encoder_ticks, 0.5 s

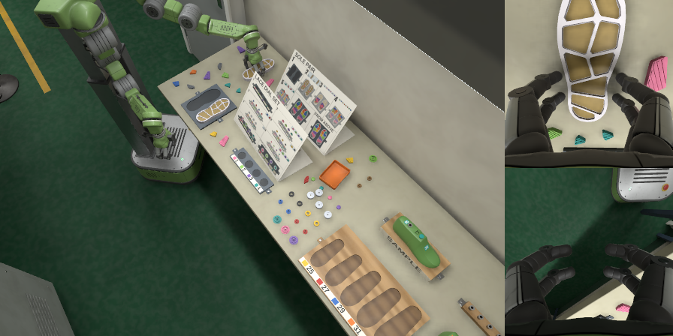R joints 45 -30 62 78 55 -142 -79, 321 -434 61, 0 0 -100, 0 100 0, 42, tips 18 -29 131, 18 29 131, -18 29 131, -18 -29 131. L joints -6 32 30 25 147 105 -72, 638 135 22, 0 0 -100, 71 -71 0, 78, tips 18 47 147, 18 -47 147, -18 -46 147, -18 47 147. Torso joints 777. Base. Camera 996 -1274 1593, -15 46 -88, 98 17 -8
2556,1712,2750,2931,2678,435,1144,42,18,-29,131,18,29,131,-18,29,131,-18,-29,131,1975,2417,2388,2331,3718,3245,1232,78,18,47,147,18,-47,147,-18,-46,147,-18,47,147,777,0,0,2048

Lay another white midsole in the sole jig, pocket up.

2556,1712,2750,2931,2677,435,1144,42,18,-30,130,18,29,131,-18,29,131,-18,-29,131,1975,2415,2387,2332,3719,3242,1233,59,18,36,147,18,-36,147,-18,-35,147,-18,36,147,777,0,0,2048
